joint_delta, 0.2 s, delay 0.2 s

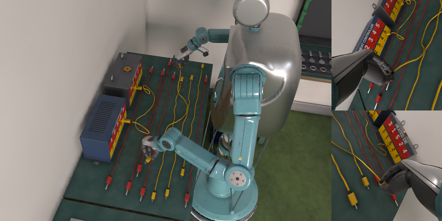R joints -22 39 5 121 38 -55 -12, 342 -341 854, 5 -12 -99, 91 42 -1, 7, tips 16 37 124, 24 58 126, 6 59 126. L joints -9 36 -7 120 32 -60 -10, 374 278 856, 6 11 -99, -86 51 1, 7, tips 15 -31 125, 23 -52 126, 7 -53 126. Torso joints 384. Base. Camera 181 1093 2048, 11 -67 -73, -98 -19 3

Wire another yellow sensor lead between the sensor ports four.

R644572391433642489368493t501514495i499494498m500492497 L631510400448598477390493t502483495i498507497m499508496 B500500500
